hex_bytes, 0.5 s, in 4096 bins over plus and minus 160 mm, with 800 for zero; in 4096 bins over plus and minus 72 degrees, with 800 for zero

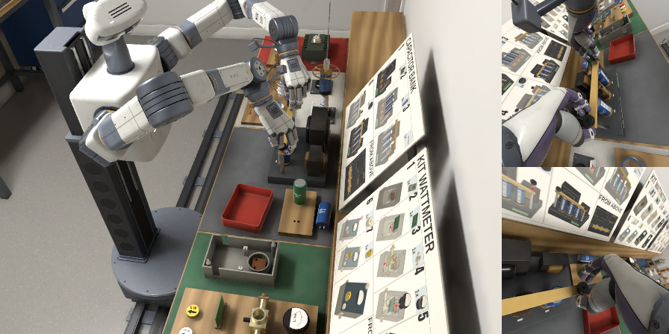R 34 841 953, 0 100 0, 66 0 -75, 30, tips 15 24 124, 24 69 126, 6 70 126, -10 40 66, -21 39 59. L 71 841 1152, 0 100 0, -29 0 96, 30, tips 15 -24 125, 24 -70 125, 6 -69 125, -10 -40 66, -21 -39 60. Base. Camera 986, -5 69 72, 100 7 0

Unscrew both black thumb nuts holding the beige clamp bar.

7FF7FC7FF8037FEAF4AF48008008008008008008008008008008008008008008007FC8067FB800801AD8AFE800800800800800800800800800800800800800800800800800800
